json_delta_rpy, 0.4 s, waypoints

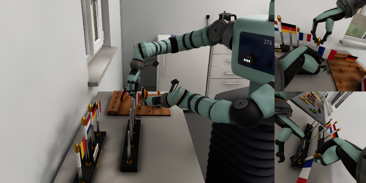R 458 -320 164, -1 -1 -100, 79 61 -1, 9, tips 12 27 104, 20 49 105, 6 49 105. L 390 -300 116, -20 -83 -53, -97 23 0, 13, tips 13 -26 105, 18 -52 105, 4 -52 105. Base. Camera 841 601 589, -37 -85 -38, -92 40 -1

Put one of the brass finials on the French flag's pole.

{"right": {"position": {"x": 0.7, "y": 1.0, "z": -2.2}, "rotation": {"roll": 0.7, "pitch": -0.3, "yaw": -45.3}, "grip": 0.00, "thumb": {"thumb_x": 2.0, "thumb_y": 13.1, "thumb_z": -4.0}, "index": {"index_x": -1.1, "index_y": -5.6, "index_z": -1.8}, "middle": {"middle_x": -1.1, "middle_y": -7.0, "middle_z": -3.0}}, "left": {"position": {"x": 0.6, "y": -0.1, "z": -0.2}, "thumb": {"thumb_x": -0.1, "thumb_y": -0.6, "thumb_z": 0.1}, "index": {"index_x": 0.0, "index_y": -0.3, "index_z": -0.2}, "middle": {"middle_x": 0.0, "middle_y": -0.2, "middle_z": 0.1}}}
